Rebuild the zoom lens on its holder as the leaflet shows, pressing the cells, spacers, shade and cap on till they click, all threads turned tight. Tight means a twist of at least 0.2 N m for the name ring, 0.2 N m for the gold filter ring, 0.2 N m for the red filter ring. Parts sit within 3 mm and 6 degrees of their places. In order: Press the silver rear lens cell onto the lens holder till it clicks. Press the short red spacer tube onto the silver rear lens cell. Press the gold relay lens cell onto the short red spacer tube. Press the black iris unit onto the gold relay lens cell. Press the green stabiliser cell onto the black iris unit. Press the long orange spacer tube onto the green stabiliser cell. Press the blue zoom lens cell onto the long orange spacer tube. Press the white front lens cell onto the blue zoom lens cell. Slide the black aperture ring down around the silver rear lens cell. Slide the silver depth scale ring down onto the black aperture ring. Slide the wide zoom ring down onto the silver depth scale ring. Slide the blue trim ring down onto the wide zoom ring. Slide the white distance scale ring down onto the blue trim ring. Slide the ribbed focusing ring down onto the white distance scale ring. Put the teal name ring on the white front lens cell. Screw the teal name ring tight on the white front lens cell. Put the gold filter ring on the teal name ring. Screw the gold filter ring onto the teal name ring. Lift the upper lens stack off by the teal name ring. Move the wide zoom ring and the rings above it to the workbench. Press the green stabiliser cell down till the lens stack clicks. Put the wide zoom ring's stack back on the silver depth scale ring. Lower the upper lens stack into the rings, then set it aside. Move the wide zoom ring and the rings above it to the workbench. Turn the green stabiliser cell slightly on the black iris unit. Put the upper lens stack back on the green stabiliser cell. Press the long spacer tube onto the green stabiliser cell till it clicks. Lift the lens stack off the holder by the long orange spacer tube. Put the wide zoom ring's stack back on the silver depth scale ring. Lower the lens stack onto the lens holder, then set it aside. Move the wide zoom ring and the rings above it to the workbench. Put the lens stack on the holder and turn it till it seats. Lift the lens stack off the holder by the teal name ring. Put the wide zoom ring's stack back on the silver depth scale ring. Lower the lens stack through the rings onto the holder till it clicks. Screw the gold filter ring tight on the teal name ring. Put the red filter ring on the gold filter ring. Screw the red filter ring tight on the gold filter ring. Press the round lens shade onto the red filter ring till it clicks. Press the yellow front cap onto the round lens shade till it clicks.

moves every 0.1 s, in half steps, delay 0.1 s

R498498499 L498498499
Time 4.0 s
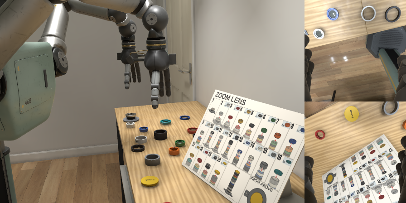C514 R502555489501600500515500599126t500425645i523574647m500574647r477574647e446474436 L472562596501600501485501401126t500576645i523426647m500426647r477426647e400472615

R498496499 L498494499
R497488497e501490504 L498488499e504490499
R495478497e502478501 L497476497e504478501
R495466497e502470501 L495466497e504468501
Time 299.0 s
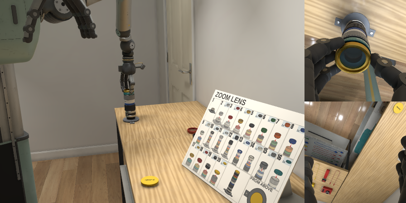C514 R446503438500600500577500564126t500425645i523574647m500574647r477574647e369423435 L464585663498600500540501408047t500530644i523476646m500465647r477472646e468455613

hold
hold
hold
hold
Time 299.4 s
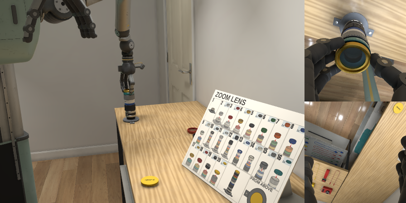C514 R446502438501600500577500564126t500425645i523574647m500574647r477574647e369423435 L464585663499600498540499408047t500530644i523476646m500465647r477472646e468455614

hold
L498498499
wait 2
L498498499502500500500
L498498500506500499500
hold
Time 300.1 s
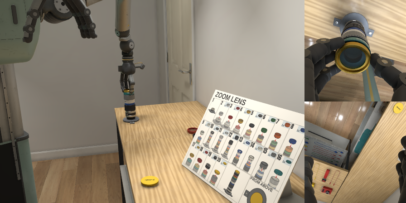C514 R446503438501600500577500564126t500425645i523574647m500574647r477574647e369423435 L464585663499600499540499408047t500529644i523476646m500465647r477472646e468455613

hold
hold
L497500503
L496502501
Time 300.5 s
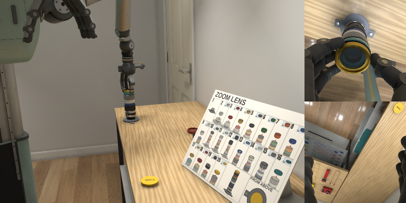C514 R446503438501600500577500564126t500425645i523574647m500574647r477574647e369423435 L464585663499600501540501408047t500530644i523476646m500465647r477472646e468454613

hold
L498502500
hold
hold
hold
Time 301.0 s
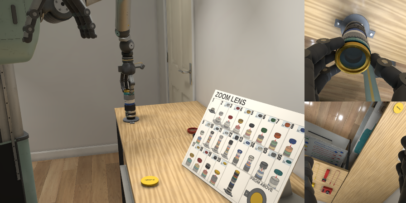C514 R446503438501600500577500564126t500425645i523574647m500574647r477574647e369423435 L464586663499600501540501408047t500530644i523476646m500465647r477472646e468455613

hold
L498506499
L497508497
L497508497
L498508499
hold
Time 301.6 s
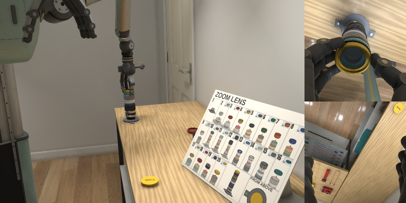C514 R446503438501600500577500564126t500425645i523574647m500574647r477574647e369423435 L464586663499600501540501408047t500529644i523476646m500465647r477472646e469455613

hold
hold
L497512497
L497514497
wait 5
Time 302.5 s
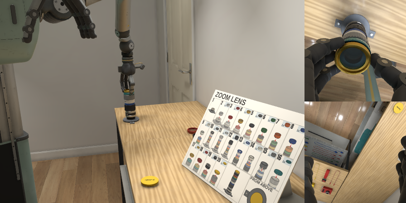C514 R446503438501600500577500564126t500425645i523574647m500574647r477574647e369423436 L464586663500600501540501408047t500529644i523476645m500465647r477472646e469455613

L497514495
L497516495
hold
hold
hold
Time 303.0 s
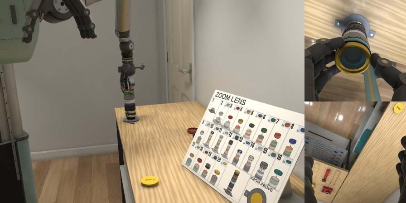C514 R446503438501600500577500564126t500425645i523574647m500574647r477574647e369423436 L464586663499600502540502408047t500529644i523476645m500465647r477473646e469455613

hold
hold
L499516496
L499518494
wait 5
L497520497
hold
L499520494
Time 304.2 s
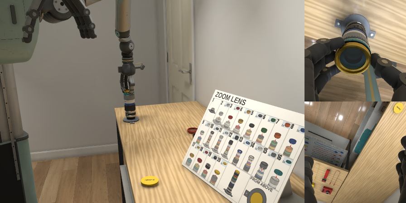C514 R446503437501600500577500564126t500425645i523574647m500574647r477574647e369423436 L464586663499600502540502408047t500530644i523476645m500465647r477473646e469456613

hold
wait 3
L499514496
L500508498
L498504499
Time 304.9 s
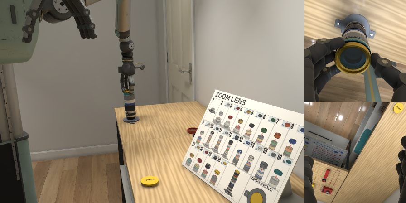C514 R446503438501600500577500564126t500425645i523574647m500574647r477574647e369423436 L464586663499600502540502408047t500530644i523476645m500465647r477473646e469455613

L498500500
hold
hold
hold
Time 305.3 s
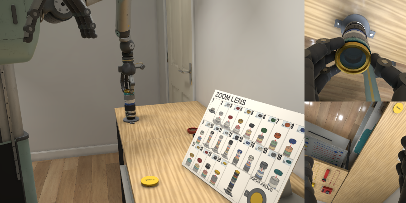C514 R446502438501600500577500564126t500425645i523574647m500574647r477574647e369423436 L464586663499600501540501408047t500530644i523476645m500465647r477473646e469455613

hold
hold
L498500500
L498498500
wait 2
